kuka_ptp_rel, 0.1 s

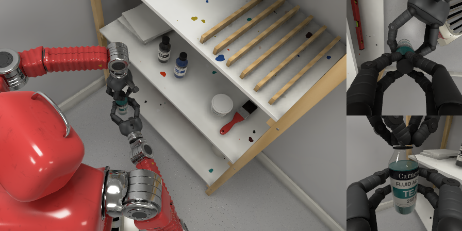R joints -5 23 -19 117 -29 -3 133, 515 -132 41, 91 41 -2, 41 -91 0, 43, tips 18 -30 146, 18 29 145, -18 29 145, -18 -30 146. L joints 99 -5 -91 74 -94 89 -141, 519 -131 118, -1 1 -100, -76 65 1, 5, tips 21 8 145, 18 -13 147, -18 -7 145, -18 13 147. Torso joints 229. Camera -58 -247 1145, 44 -8 -90, 3 -99 11

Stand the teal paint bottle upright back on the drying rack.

R: GRIP(28.3)
L: GRIP(7.3)
L: SET_thumb({thumb_x 1.4, thumb_y 2.7, thumb_z 0.3})
L: SET_index({index_x 0.0, index_y -2.3, index_z -0.8})
L: SET_middle({middle_x 0.0, middle_y -3.4, middle_z 0.2})
L: SET_ring({ring_x 0.0, ring_y 3.6, ring_z 0.3})
